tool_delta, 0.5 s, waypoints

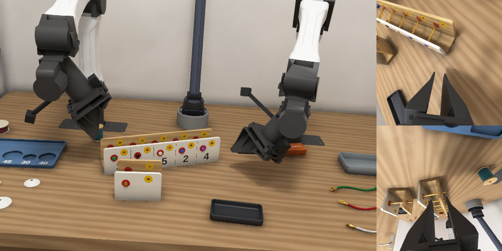R -208 420 870, 54 82 19, -33 0 94, 30. L 151 449 885, -54 84 11, 73 40 56, 20. Camera 509, 3 41 91, 100 -6 0

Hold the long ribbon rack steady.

R507499539499500501492 L516501516499504501500
